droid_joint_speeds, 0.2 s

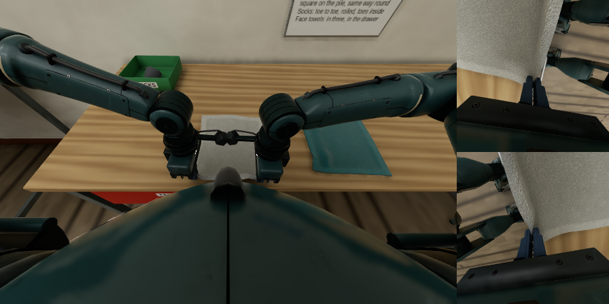R joints 90 34 -98 132 87 -84 11, 288 -88 885, -4 0 -100, 100 -6 -4, 5. L joints 108 31 -116 130 95 -68 0, 297 98 884, -5 1 -100, -100 7 6, 4. Torso joints 353. Base. Head 0 55. Camera 102 0 1270, 57 0 -82, 0 -100 0

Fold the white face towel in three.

[-0.01, -0.02, 0.00, -0.01, -0.01, 0.00, 0.01, 1.00, 0.00, 0.00, 0.00, 0.00, 0.00, 0.00, 0.00, 1.00, 0.000, 0.000, 0.000, 0.00, 0.00, 0.00]
